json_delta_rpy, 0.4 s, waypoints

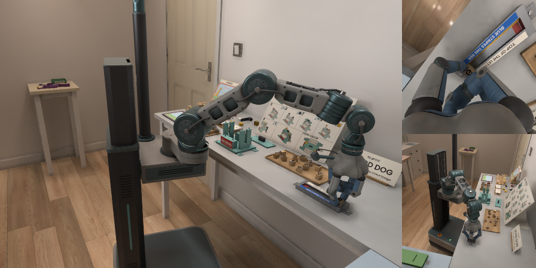R 473 -462 36, 0 0 -100, 96 27 0, 25, tips 0 -22 158, -22 0 94, 0 21 158, 16 0 122. Base. Camera -178 -1048 528, 28 89 -36, 96 -29 2

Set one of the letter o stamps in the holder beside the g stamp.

{"arm": {"position": {"x": 0.2, "y": 8.2, "z": 39.4}, "rotation": {"roll": 0.0, "pitch": -0.1, "yaw": 4.1}, "grip": 0.16, "thumb": {"thumb_x": 0.0, "thumb_y": -0.7, "thumb_z": 0.0}, "index": {"index_x": -0.9, "index_y": 0.0, "index_z": 4.0}, "middle": {"middle_x": 0.0, "middle_y": -0.2, "middle_z": -0.2}, "ring": {"ring_x": 8.4, "ring_y": 0.0, "ring_z": -16.0}}, "base": {"forward": 0.2, "left": 0.0, "turn_left": 0.0}}
